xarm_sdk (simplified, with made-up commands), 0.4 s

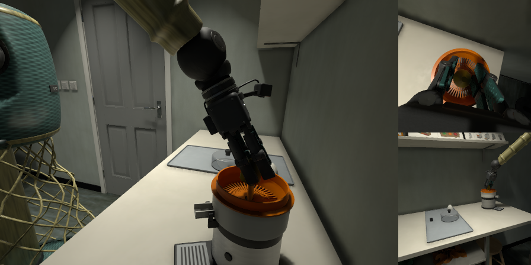R 797 -617 1082, 44 -22 -87, -48 -88 -2, 39. Base. Camera 611 -895 1233, 24 94 -26, 97 -24 2
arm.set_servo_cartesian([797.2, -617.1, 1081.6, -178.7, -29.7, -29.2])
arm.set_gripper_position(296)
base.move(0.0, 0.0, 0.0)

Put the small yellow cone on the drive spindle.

arm.set_servo_cartesian([797.8, -618.9, 1052.7, -178.9, -29.9, -29.1])
arm.set_gripper_position(153)
base.move(0.1, 0.0, 0.0)
